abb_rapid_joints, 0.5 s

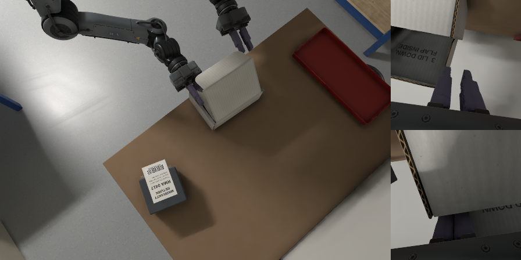R joints 4 11 -61 78 65 -2 23, 509 -106 105, 99 -12 -1, 12 99 2, 6. L joints 21 39 -88 102 59 -17 34, 473 109 131, 95 -28 -15, 28 96 0, 18. Torso joints 571. Base. Camera 720 -323 939, -18 16 -97, 65 76 0
T_ROB_R: MoveAbsJ [4.4,11.5,-60.6,78.5,65.5,-1.6,22.8], vmax, fine, tool0;
T_ROB_R: g_MoveTo 6.1;
T_ROB_L: MoveAbsJ [20.5,39.5,-87.9,101.8,58.6,-17.3,34.0], vmax, fine, tool0;
T_ROB_L: g_MoveTo 18.3;
Set_torso [571.3];
Set_base [0.0,0.0,0.0];

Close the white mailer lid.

T_ROB_R: MoveAbsJ [4.5,11.4,-60.6,78.1,65.6,-1.1,23.0], vmax, fine, tool0;
T_ROB_R: g_MoveTo 0.0;
T_ROB_L: MoveAbsJ [33.9,53.9,-88.0,107.2,26.1,-14.1,49.5], vmax, fine, tool0;
Set_base [-0.2,0.0,0.0];
